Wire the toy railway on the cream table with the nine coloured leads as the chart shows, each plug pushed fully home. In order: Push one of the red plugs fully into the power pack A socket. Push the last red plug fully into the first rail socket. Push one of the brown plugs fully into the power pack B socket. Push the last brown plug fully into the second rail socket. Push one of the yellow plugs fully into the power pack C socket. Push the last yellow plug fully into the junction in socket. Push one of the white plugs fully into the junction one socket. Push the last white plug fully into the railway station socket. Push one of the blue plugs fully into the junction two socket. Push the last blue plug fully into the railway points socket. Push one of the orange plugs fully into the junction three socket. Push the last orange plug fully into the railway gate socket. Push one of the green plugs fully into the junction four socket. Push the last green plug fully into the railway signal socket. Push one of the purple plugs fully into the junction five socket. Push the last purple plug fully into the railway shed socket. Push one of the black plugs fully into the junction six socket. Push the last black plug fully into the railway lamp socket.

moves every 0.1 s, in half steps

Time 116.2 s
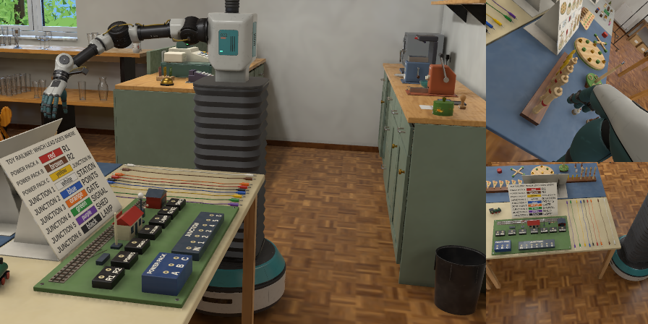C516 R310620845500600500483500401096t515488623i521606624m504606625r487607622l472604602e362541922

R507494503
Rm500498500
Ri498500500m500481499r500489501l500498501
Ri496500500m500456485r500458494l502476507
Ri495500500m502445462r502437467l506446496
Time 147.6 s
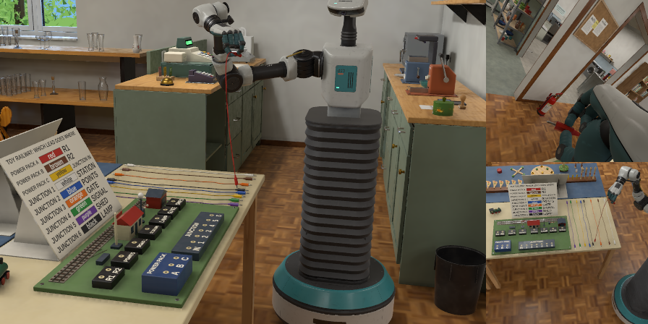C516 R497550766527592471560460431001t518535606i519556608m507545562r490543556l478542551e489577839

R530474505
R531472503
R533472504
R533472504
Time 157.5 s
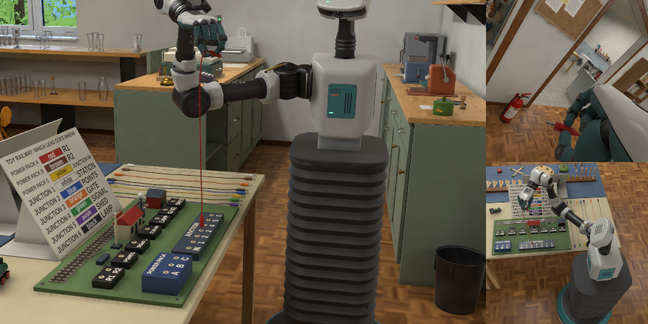C516 R484538619527592471561460432001t518534607i520555608m507545562r490543556l478542551e464574681

hold
hold
hold
hold
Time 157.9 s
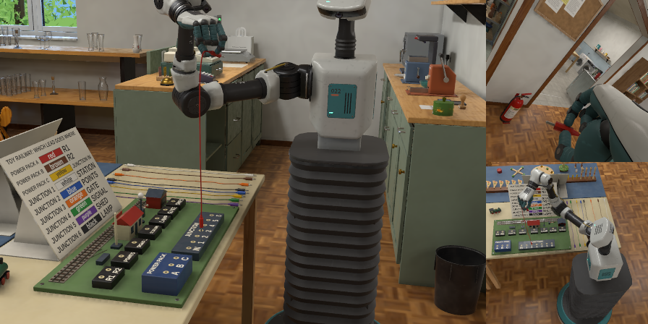C516 R484538619527592471561460432001t518534607i520556608m507545562r490543556l478542551e464574681

hold
hold
hold
hold
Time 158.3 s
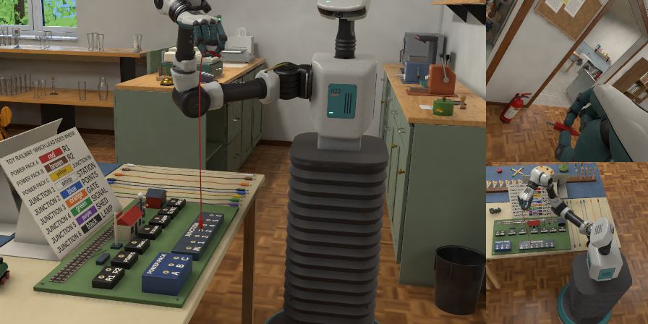C516 R484538619527592471561460432001t518534607i520556608m507545562r490543556l478542551e464574681

hold
hold
hold
hold
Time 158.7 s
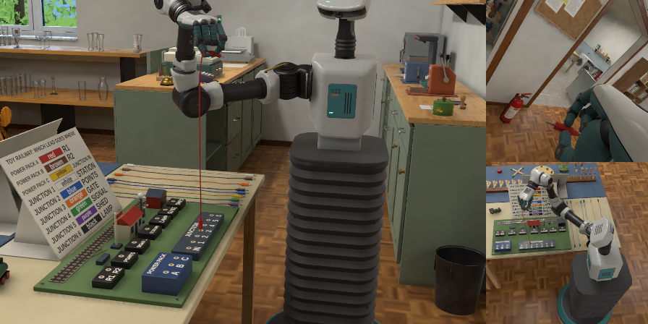C516 R484538619527592471561460432001t518534607i520556608m507545562r490543556l478542551e464574681

hold
hold
hold
hold
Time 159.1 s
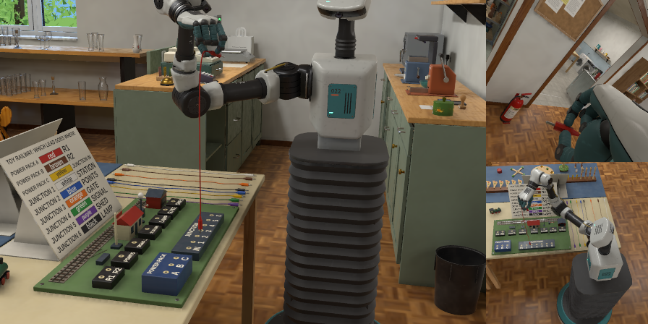C516 R484538619527592471561460432001t518534607i520556608m507545562r490543556l478542551e464574681

hold
hold
hold
hold
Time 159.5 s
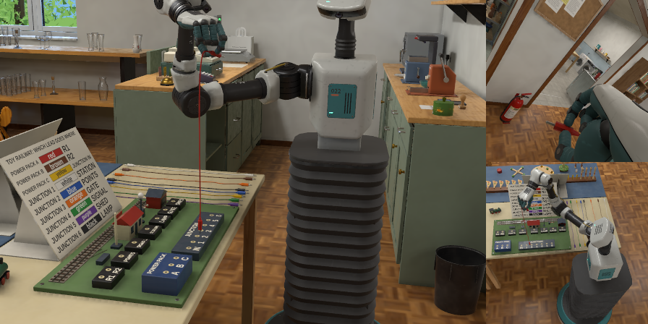C516 R484538619527592471561460432001t518534607i520556608m507545562r490543556l478542551e464574681

hold
hold
hold
hold
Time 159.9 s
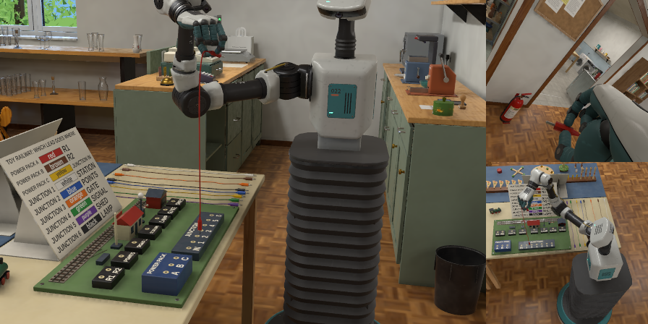C516 R484538619527592471561460432001t518534607i520556608m507545562r490543556l478542551e464574681

hold
hold
hold
hold
